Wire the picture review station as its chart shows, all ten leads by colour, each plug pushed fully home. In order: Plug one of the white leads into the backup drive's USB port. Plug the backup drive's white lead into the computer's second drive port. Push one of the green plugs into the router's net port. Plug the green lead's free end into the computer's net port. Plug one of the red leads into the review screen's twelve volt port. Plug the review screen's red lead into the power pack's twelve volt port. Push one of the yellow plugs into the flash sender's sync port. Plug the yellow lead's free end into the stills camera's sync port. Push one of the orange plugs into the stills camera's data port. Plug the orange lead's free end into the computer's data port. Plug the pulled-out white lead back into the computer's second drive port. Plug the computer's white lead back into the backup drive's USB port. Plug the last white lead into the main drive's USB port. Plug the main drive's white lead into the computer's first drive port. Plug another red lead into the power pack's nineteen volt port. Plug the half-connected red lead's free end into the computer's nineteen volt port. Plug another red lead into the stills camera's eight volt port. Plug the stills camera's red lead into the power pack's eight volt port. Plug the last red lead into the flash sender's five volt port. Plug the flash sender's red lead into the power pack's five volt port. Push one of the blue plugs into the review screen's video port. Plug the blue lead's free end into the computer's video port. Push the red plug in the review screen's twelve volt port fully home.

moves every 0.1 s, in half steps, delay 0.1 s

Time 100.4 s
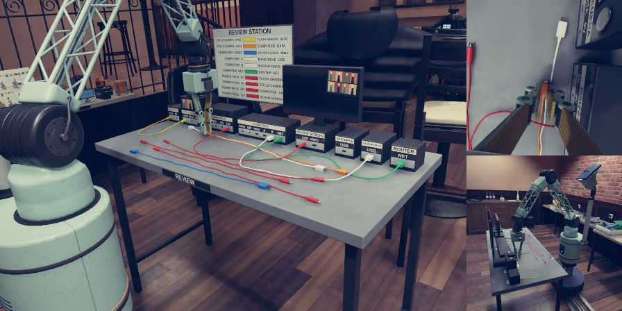C521 R460609623500600500574500567014e427437551

R459496512
R451500514
R451500514
R455504512
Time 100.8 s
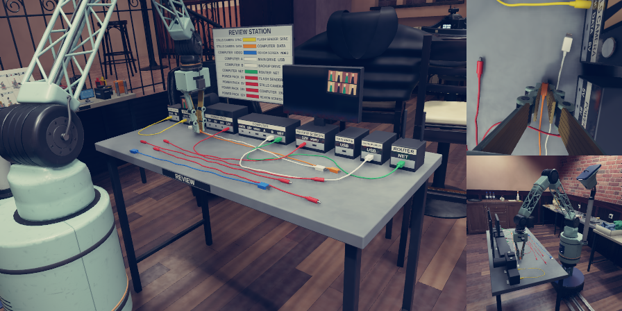C521 R450609626501600500574499567013e421436552

R463508510
R478510505
R492512502501500503514
R499508502501500503506
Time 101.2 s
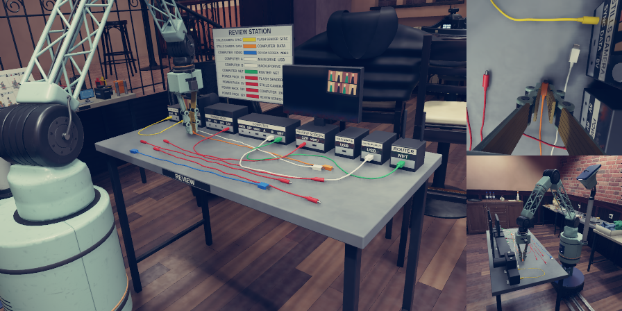C521 R445611627501600500574500567013e419437554

hold
R500500500
hold
R501500498
R502498497500500500481
